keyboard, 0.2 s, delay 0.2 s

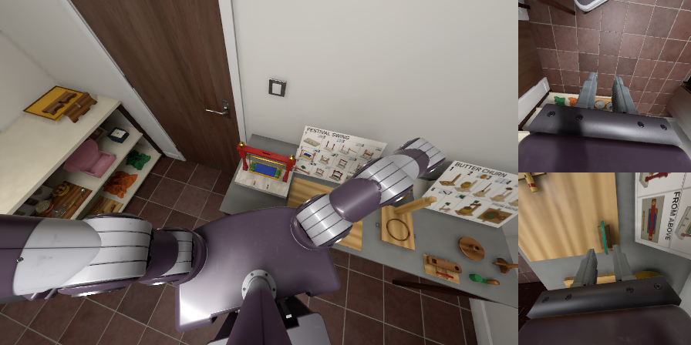R 550 844 324, -2 100 -1, 28 1 96, 30. L -485 568 -23, -1 100 0, -38 0 -92, 30. Base. Camera 981, 0 89 46, 100 0 0

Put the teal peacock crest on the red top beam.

R> f7
